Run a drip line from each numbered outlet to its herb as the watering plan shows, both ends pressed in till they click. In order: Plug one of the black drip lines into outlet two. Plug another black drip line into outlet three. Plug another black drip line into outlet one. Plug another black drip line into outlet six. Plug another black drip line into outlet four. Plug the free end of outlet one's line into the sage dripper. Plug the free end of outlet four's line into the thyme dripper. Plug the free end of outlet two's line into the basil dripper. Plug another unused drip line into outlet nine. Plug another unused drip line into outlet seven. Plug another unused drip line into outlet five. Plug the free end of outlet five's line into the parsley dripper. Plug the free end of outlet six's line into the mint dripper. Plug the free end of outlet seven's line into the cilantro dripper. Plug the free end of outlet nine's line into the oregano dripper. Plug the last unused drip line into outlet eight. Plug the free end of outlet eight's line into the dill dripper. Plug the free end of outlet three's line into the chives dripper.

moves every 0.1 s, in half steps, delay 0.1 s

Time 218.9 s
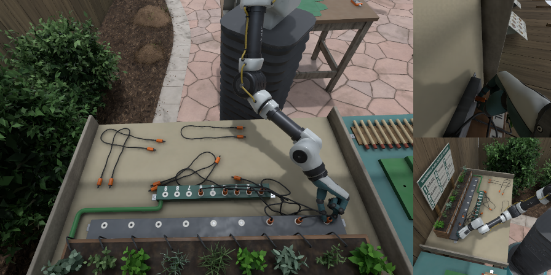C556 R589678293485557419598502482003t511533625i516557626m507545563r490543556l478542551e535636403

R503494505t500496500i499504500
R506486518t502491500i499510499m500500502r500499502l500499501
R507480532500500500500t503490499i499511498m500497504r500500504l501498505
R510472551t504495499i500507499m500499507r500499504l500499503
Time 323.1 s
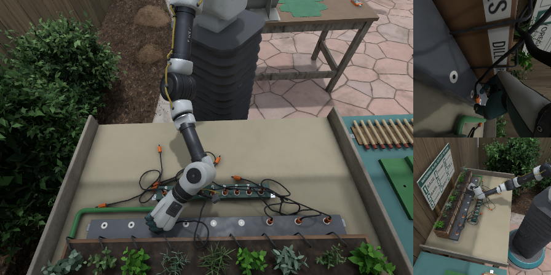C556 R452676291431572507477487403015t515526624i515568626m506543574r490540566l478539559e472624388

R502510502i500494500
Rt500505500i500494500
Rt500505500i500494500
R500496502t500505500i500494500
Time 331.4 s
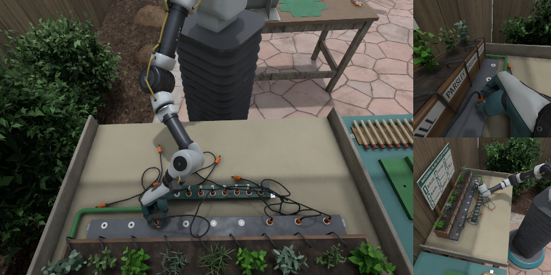C556 R453675290501577436400500499002t516533624i516557625m507545563r490543556l478542551e453623395

hold
R501508504t500520493i503482493
R501510504t501528489i505475488
R501512506t501529488i505473487
R501516506
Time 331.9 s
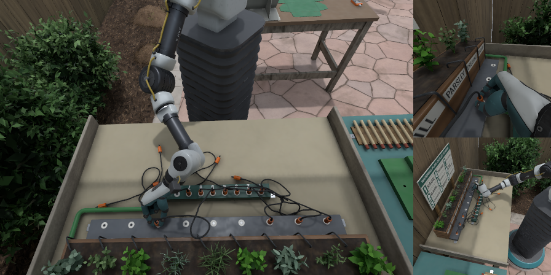C556 R453675290501577436400499499002t516534624i516557625m507545563r490543556l478542551e453623396

R501518506
R501518506
R501520506
R501522506
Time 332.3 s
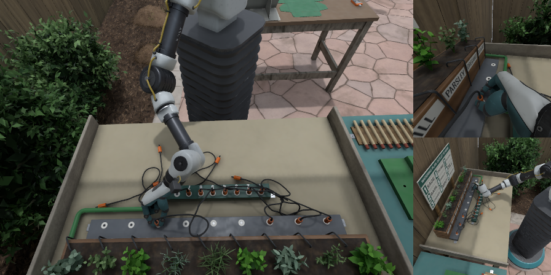C556 R454675290501577436400499498001t516535624i517557625m507545563r490543556l478542551e454623396

hold
hold
hold
hold
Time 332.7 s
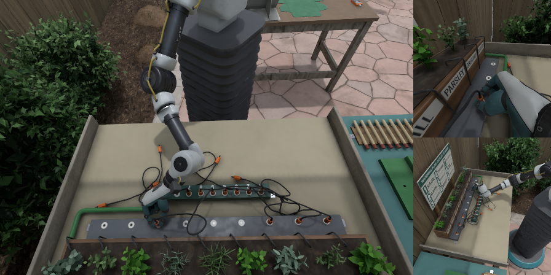C556 R453676290501577436400499498001t517535624i517557625m507545563r490543556l478542551e454624396

hold
R503508505t500516495i502484494
R503502505t500501500i500498500
R503498503t500498500i500502500
R503494503t500496500i500503500
R503490513t499491499i499509499m500499502r500499502l500500501
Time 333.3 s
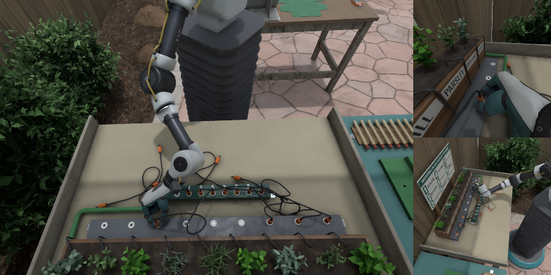C556 R453676290501577437400500498003t517533625i517559626m507545563r490543556l478542551e454623396

R503486525t499492500i498510499m500499506r500498504l501498503
R501478541t499495500m500498507r500497505l501498506
R501466551t499499500i499502500m500499507r500499506l500499503
R501444555500500498500m499500505l500500502
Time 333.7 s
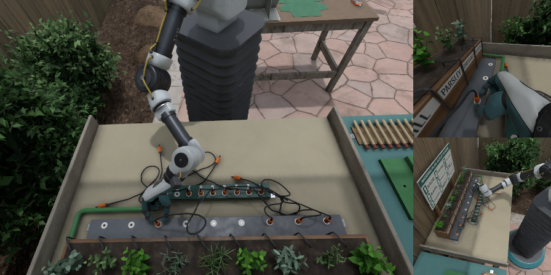C556 R454674294501577437400500499016t516525624i516569625m507543568r490541560l478540554e448622398

R503424554500500500500m500500502r500500504l500500502
R536420553507490514500m500501502r500500502l501500503
R573430552515482528500r500500502
R592452548520478533500
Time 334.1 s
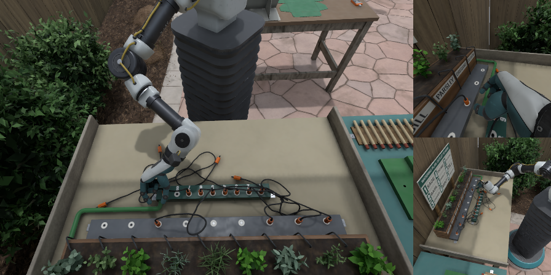C556 R456662305500578437400497496015t515526624i515568625m507543573r490540565l478540558e433606396

R594472547522478533500l500499501
R593486544522478531500
R594492547524478532500
R596496547525478534500
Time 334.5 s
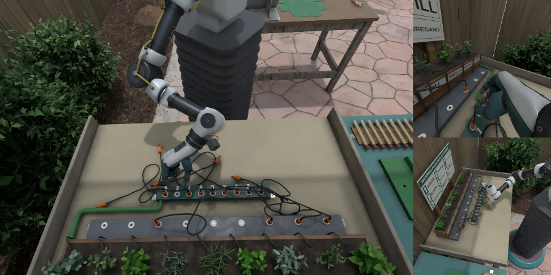C556 R473656315491585448405477479015t515526624i515568625m507544574r490541566l479539559e445623403

R602498550527478534500
R608504552531478537500
R612510552534480540500
R614518551536480542500
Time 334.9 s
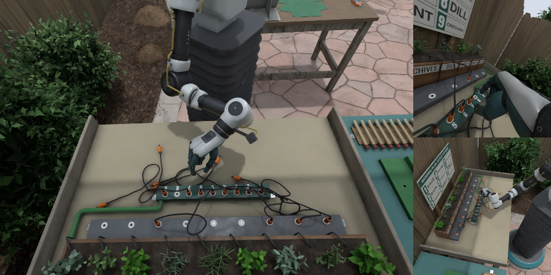C556 R491656326477590462417462460015t515526624i515568625m507544574r490541566l479539559e470639412

R612524548536478544500
R607530545534476544500
R602538540534476542500
R585548524529480535500
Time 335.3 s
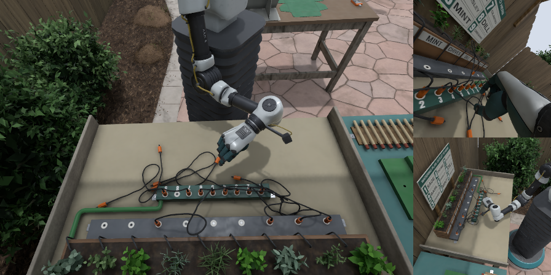C556 R513661336453586479438451439015t515526624i515568625m507544574r490541566l479539559e497644421

R566558508523484527500
R534562487513490515500
R510558473
R496544472
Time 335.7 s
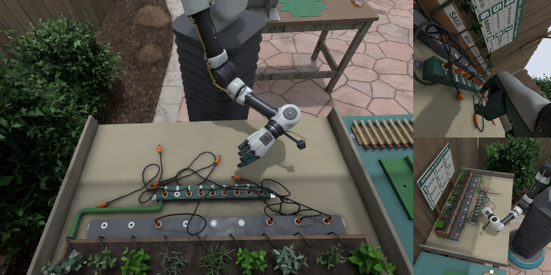C556 R526672339438577487456452424015t515525624i516568625m507544574r490541566l479539559e511641422

R496528483
R497514493
hold
hold
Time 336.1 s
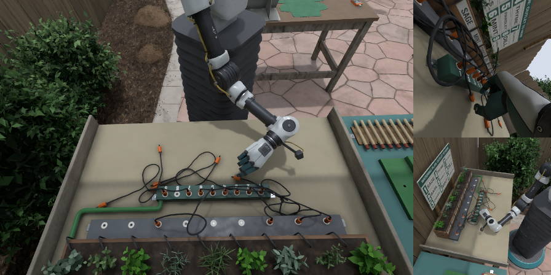C556 R525679334438577487456452424015t515526624i516568625m507544574r490541566l479539559e512639418

hold
hold
R497504497500498500500
R496512491502496498500
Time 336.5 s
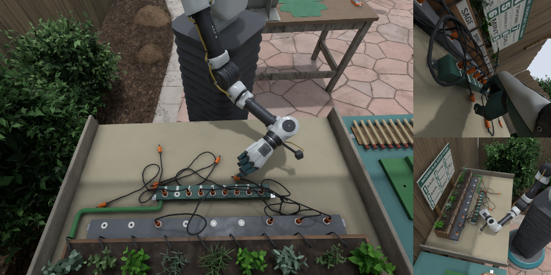C556 R525679334439578486456452424015t515526624i516568625m507544574r490541566l479539559e512639418

R494518489505494497500
R495518487505494497500t500504500i500496500
R494516491505496497500
R497510493502496498500i500495500
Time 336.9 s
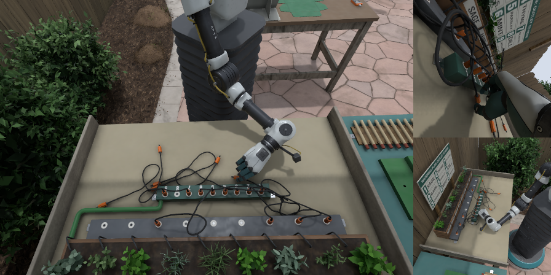C556 R524683331440579487458455421012t515528624i516566625m507544574r490541566l479539559e511639417

R498506498502498498500t501502501i500495500
Rt502502501i500495500
Ri500495500
Rt502503501i500495500
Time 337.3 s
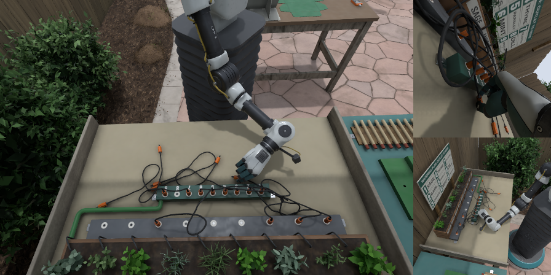C556 R524684331441580487459457420004t513533624i516561626m507544574r490541566l479539559e511639416

Rt502501500i500497499
Rt503505498i501493497m500500498r500500498l500500499
Rt503507498i501491497m500500497r500500497l501500497
Ri501492497
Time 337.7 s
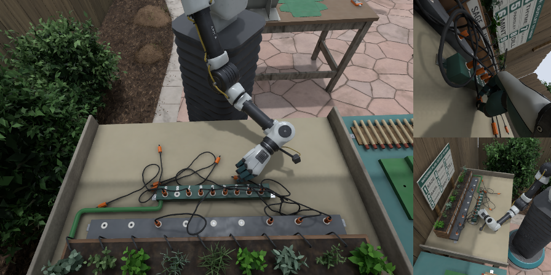C556 R524684331441580487459457420003t512534624i516559625m507544573r490541565l478539559e511639416

Rt503508498i501492498m500500497r500500497l501501497
Rm500500497r500500497l501501498
R499494506t504512496i502488496m500500497l500500498
R502484509t504513496i503486495m500500497r500500497l500500498
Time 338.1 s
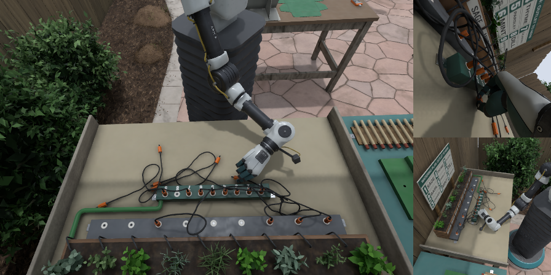C556 R524685331441580487459457420002t513534624i516559625m507544569r490540561l479540555e511639416

R508470512t503511497i502488496m500500497l500500498
R516454514t502507498i501492497m500500497r500501497l500501498
R522440511t501505499i500494498m500500497l500501498
R527428506
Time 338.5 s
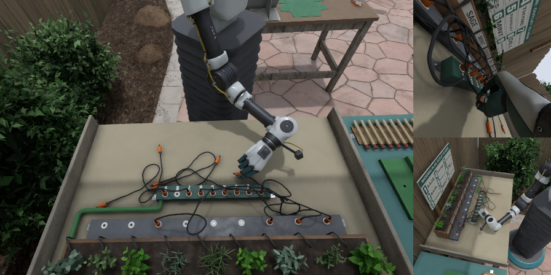C556 R526678332441580487459457420002t514534624i516559625m507544565r490541558l479540553e511639417

R527418498498500498500r499501499
R524408491494502489500t502507498
R518414483489502477500t501504499i500497499m500500501r500501500
R507432475481500465500t501504499i500496499m500501500r500501500
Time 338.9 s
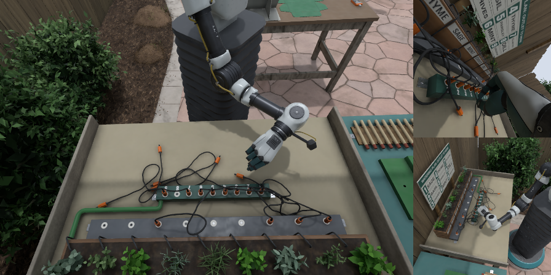C556 R531662331445583485456457421000t515539623i517553624m507544564r490542557l478541552e514638417

R501456476482500468500t500499502i500501502m499499510r500498509l500498508
R498480489490500481500t500500502r500498509
Rt500501501i500500501
Rt500504500i500497500m500501503
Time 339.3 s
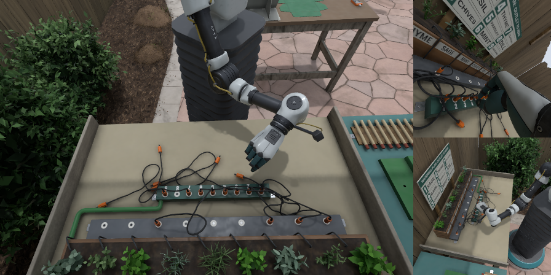C556 R532656327461589478448459425000t515539624i517554625m506543573r490540565l478539559e512638415

Rt500503499i500497499l501500500
R499496512500500500500t500500499i500500499
R499494526t500493500i499507500
R495498542508502502500t500487500i498513500
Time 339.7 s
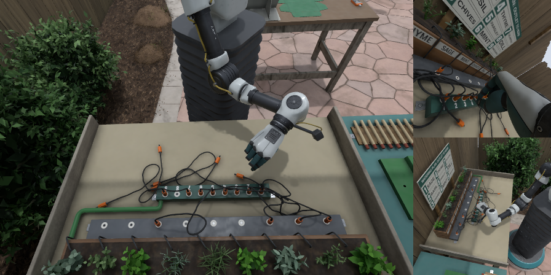C556 R532655328461589478448458425000t515540624i516553625m506544575r490540566l479539559e511639415

R491508551517504506500t500487500i499513500
R485522550528508512500t500491500i499509500
R479538542537510516500
R478554518537508516500
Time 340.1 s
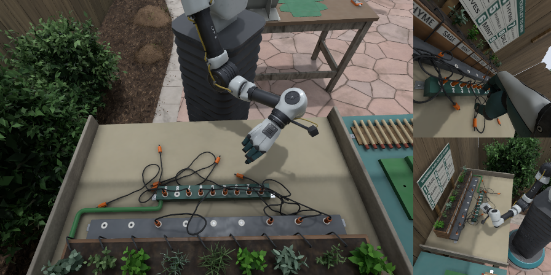C556 R530659338455589491448466422013t515527624i515567625m506544575r490540566l479539559e511640419

R480566490532504511500
R485568474523502507500
R495562476
R499548484
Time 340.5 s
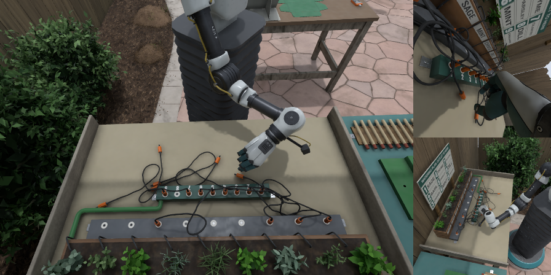C556 R526672336449585511447478418015t515526624i515567625m506544575r490540566l479539559e512638414

R502534492
R501514496
hold
R500498502
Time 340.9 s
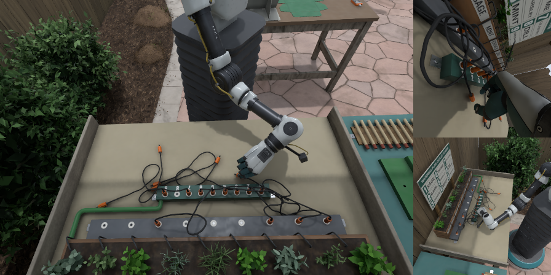C556 R526679334449585511447479418015t515526624i515567625m506544575r490540566l479539559e513636412

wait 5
R499496504
hold
hold
R502504500
R503514497
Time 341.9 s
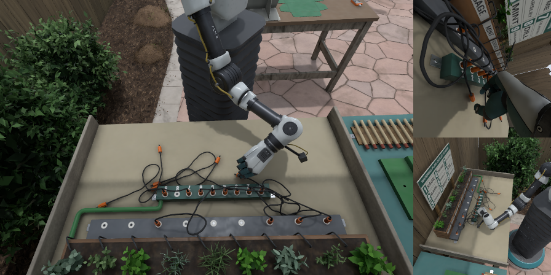C556 R526679334449585510447479418015t515526624i515567625m506544575r490540566l479539559e513637412

R501520494
R501522494500498500500t500505500i500496500
R501518496
R500512498t500505500i500495500
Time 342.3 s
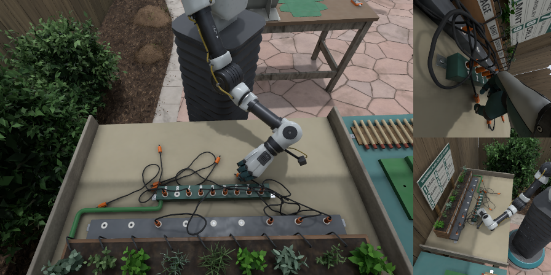C556 R526683333449585510448479417014t515526624i515567625m506544575r490540566l479539559e514636411

R500504500t500504500i500495500
R500500500t500504500i500495500
Rt501504500i501495500
R500498502t501504500
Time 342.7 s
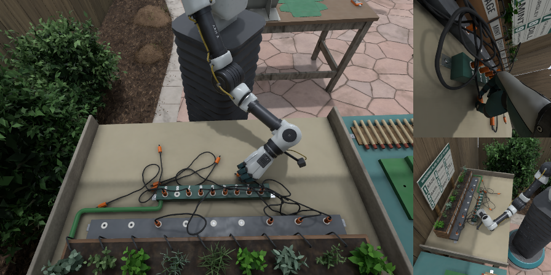C556 R526685332449585510448479417005t514532624i515561626m506544575r490540566l479539559e515635410

Rt502503499i501496499m500500499
Rt502507498i501492497m500500497r500500497l500500498
Rt502508497i501491497l501500497
Rt502508498m500500497r500500497
